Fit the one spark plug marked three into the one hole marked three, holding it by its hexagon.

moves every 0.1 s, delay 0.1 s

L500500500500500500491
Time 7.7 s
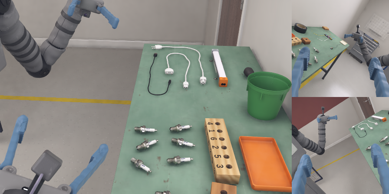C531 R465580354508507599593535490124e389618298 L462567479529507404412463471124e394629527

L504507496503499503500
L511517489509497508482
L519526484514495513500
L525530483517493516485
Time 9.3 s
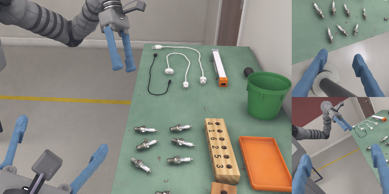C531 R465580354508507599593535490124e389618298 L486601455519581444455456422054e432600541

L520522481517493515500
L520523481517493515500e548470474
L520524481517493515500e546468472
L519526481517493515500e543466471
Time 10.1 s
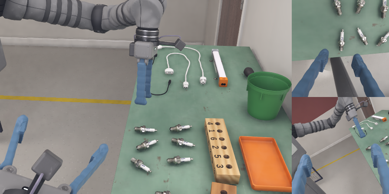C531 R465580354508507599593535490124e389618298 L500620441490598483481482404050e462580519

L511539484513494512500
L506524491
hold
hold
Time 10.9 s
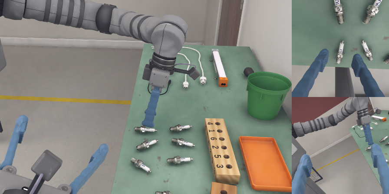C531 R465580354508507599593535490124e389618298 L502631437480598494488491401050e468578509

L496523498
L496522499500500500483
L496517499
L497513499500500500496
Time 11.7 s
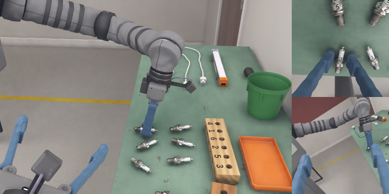C531 R465580354508507599593535490124e389618298 L501641437480598494488491401027e466583509

L500501500500500500473
hold
L500500500
hold
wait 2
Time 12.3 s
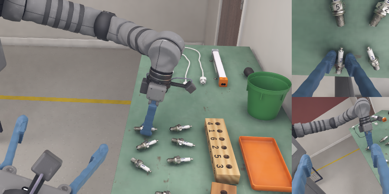C531 R465580354508507599593535490124e389618298 L501641437480598494488491401019e466584509

L503486497497504497500
L508474493494507495500
L514466487491511491500
L519468483489512489500
L523473479487513487500e499501501
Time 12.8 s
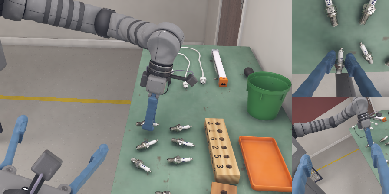C531 R465580354508507599593535490124e389618298 L503633434486598489478486403019e467580510

L526476477486513486500
L527481475485512485500
L529483475485510483500
L529486475485509483500
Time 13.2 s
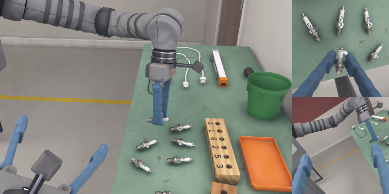C531 R465580354508507599593535490124e389618298 L512625426499596474461475411019e466582509

L529487475485508482500
L528489475486508482500
L528491476486507481500
L528492476487506480500
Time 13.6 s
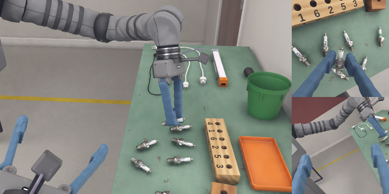C531 R465580354508507599593535490124e389618298 L522620417515589457447471421019e464588509

L528494477487505480500
L527494477487504479500
L526496477487504479500e484532492
L525497478488503478500
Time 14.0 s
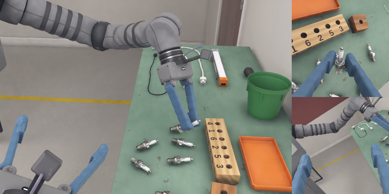C531 R465580354508507599593535490124e389618298 L532618409531576443435473429019e460596507

L525498478489503478500
L525499479489502478500
L524500479489502478500
L523503480490502477500
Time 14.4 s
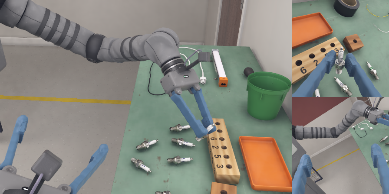C531 R465580354508507599593535490124e389618298 L540617401545558432426482435019e455606502

L522504481491502477500
L521506482492501476500
L520509483492501477500
L516514484493501479500
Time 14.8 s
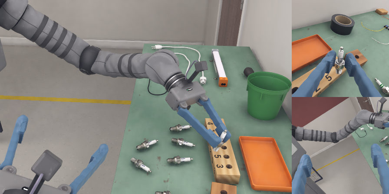C531 R465580354508507599593535490124e389618298 L548618394556536426421496439019e450614496

L513517488495500483500
L508514493497500489500
hold
hold
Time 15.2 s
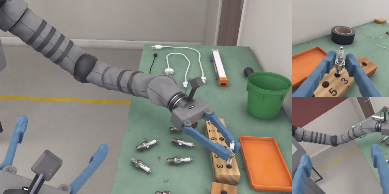C531 R465580354508507599593535490124e389618298 L552623391561521423421507439019e448617493

hold
hold
L500502501499500501500
L501503501
L501505501
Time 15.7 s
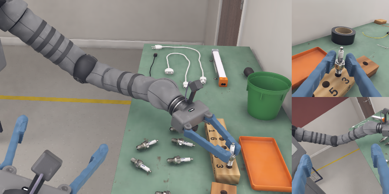C531 R465580354508507599593535490124e389618298 L552624391561520423421506439019e448617493

L500505500
L500506500
L499507500
L500508500
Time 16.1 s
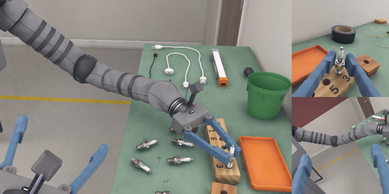C531 R465580354508507599593535490124e389618298 L553626391561520423421506439019e447617493

L500509500
L500509500
L500508500
L500506500
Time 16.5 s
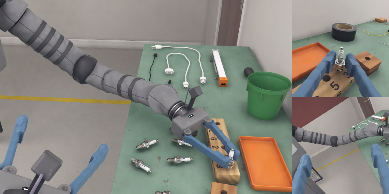C531 R465580354508507599593535490124e389618298 L553629391561520423421506439019e447617493

L500504500
L500503500
L500502500
hold
hold
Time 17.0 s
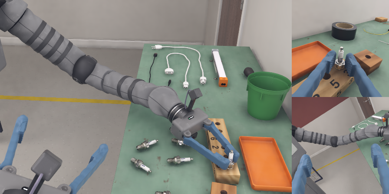C531 R465580354508507599593535490124e389618298 L553629391561520423421506439019e447617492

L500501500500500500510
L500499500500500500515
hold
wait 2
L499498501500500501516
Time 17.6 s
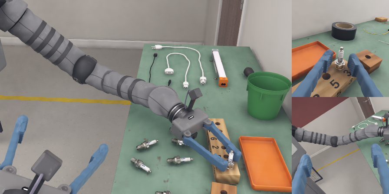C531 R465580354508507599593535490124e389618298 L552629391561520423421506439034e447617492

L494491507502500502500
L487482515504500504516
L482467523510500508500
L479455527514500512517
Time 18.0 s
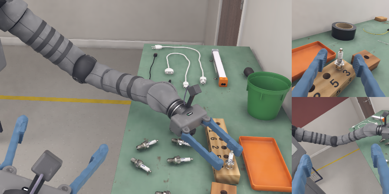C531 R465580354508507599593535490124e389618298 L550626394560524424421506439064e446617497

L481443525518500514500
L484443521518500514500
L490458513514500511500
L495479507
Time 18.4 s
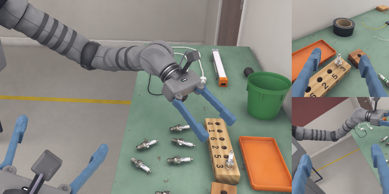C531 R465580354508507599593535490124e389618298 L544607402555547431420506440080e456603506

hold
hold
hold
hold
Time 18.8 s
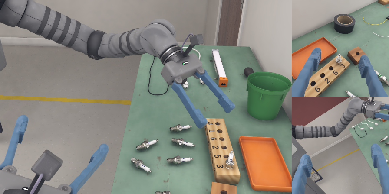C531 R465580354508507599593535490124e389618298 L543604403553552433420505440080e458600506

hold
hold
hold
hold
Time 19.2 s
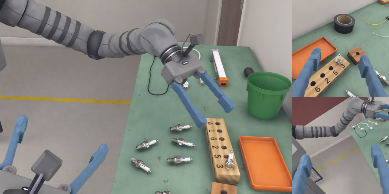C531 R465580354508507599593535490124e389618298 L543604403553552433420505440080e458600506

hold
hold
hold
hold
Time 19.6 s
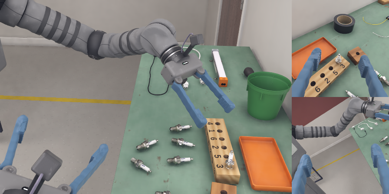C531 R465580354508507599593535490124e389618298 L543604403553552433420505440080e458600506

done
